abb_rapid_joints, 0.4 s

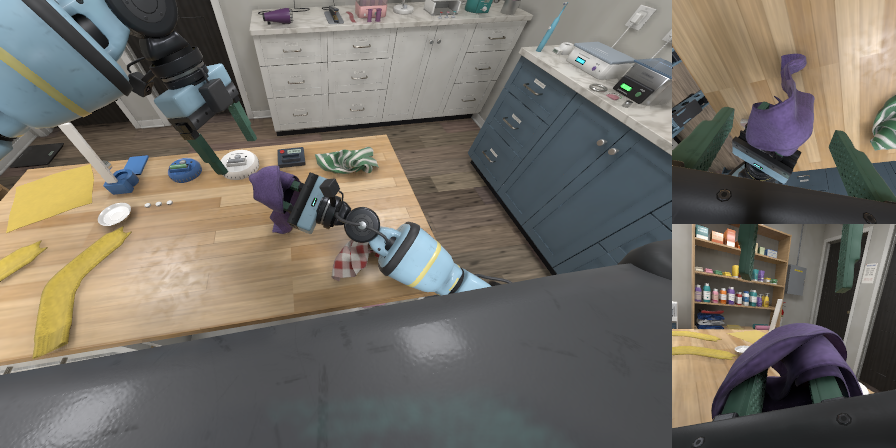R joints 44 18 -47 103 -93 11 -73, 503 68 1026, 49 86 17, 78 -51 35, 32. L joints 109 26 -76 79 102 -98 -64, 530 109 1101, -12 -22 -97, 87 -48 1, 90. Torso joints 472. Base. Head -10 55. Camera 141 -12 1380, 57 -10 -82, -17 -99 0
T_ROB_R: MoveAbsJ [43.7,18.1,-46.9,102.7,-93.4,11.4,-73.5], vmax, fine, tool0;
T_ROB_R: g_MoveTo 32.3;
T_ROB_L: MoveAbsJ [109.0,26.3,-75.8,79.0,101.6,-98.2,-63.8], vmax, fine, tool0;
T_ROB_L: g_MoveTo 89.5;
Set_torso [471.6];
Set_base [0.0,0.0,0.0];
Set_head [-9.9,54.9];

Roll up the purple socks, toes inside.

T_ROB_R: MoveAbsJ [43.6,18.0,-46.8,103.0,-95.1,11.6,-70.0], vmax, fine, tool0;
T_ROB_R: g_MoveTo 32.4;
